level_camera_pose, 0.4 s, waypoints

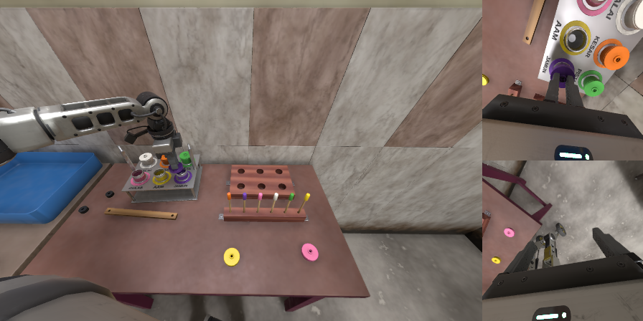R 449 289 26, 0 100 0, 81 0 -59, 110. L -231 390 404, 0 100 0, -21 0 98, 14. Base. Camera 1342, 0 68 73, 100 0 0
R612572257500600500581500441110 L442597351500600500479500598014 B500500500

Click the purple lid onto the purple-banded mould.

R612572256500600501581500441110 L445603352501600500480500598007
